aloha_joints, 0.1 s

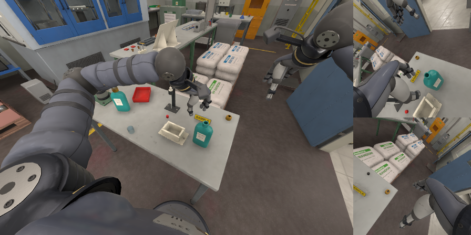R joints 92 32 -63 98 -119 100 -124, 587 -122 1155, 0 0 -100, 100 0 0, 96, tips 15 -12 123, 21 106 124, 4 106 125, -13 107 122, -28 104 102. L joints 88 46 -70 127 73 -80 48, 455 90 1078, 0 0 -100, -84 54 0, 44, tips 15 -17 124, 24 -76 126, 6 -76 125, -10 -40 66, -22 -39 60. Torso joints 686. Camera 123 32 1396, 61 27 -74, 40 -92 0
[1.543, 0.808, -1.227, 2.212, 1.270, -1.401, 0.830, 0.46, 0.015, -0.017, 0.124, 0.024, -0.076, 0.126, 0.006, -0.076, 0.125, -0.010, -0.040, 0.066, -0.022, -0.039, 0.060, 1.599, 0.552, -1.093, 1.704, -2.074, 1.743, -2.161, 1.00, 0.015, -0.012, 0.123, 0.021, 0.106, 0.124, 0.004, 0.106, 0.125, -0.013, 0.107, 0.122, -0.028, 0.104, 0.102, 0.686]

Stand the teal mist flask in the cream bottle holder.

[1.503, 0.737, -1.260, 2.198, 1.210, -1.369, 0.825, 0.46, 0.015, -0.017, 0.124, 0.024, -0.076, 0.126, 0.006, -0.076, 0.125, -0.010, -0.040, 0.067, -0.022, -0.039, 0.060, 1.599, 0.551, -1.092, 1.705, -2.074, 1.743, -2.160, 1.00, 0.015, -0.012, 0.123, 0.021, 0.106, 0.124, 0.004, 0.106, 0.125, -0.013, 0.107, 0.122, -0.028, 0.104, 0.102, 0.686]
